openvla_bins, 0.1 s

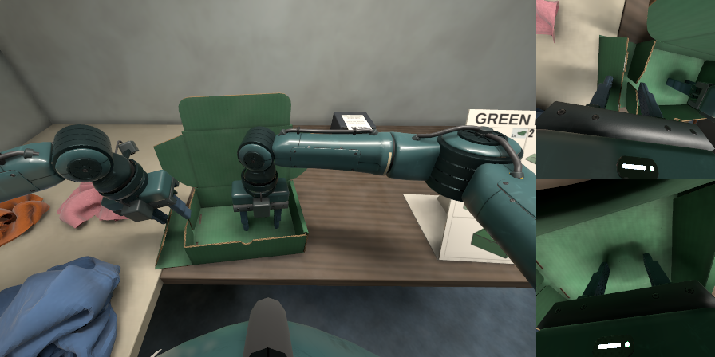R -16 105 527, 0 74 67, 100 -6 7, 60. L -198 77 474, 24 53 81, 97 -22 -14, 45. Base. Head 0 42. Camera 444, 0 -75 -67

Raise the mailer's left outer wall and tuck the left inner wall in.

128 128 128 128 128 128 138 118 127 127 124 122 132 104 128 128 128 128 128
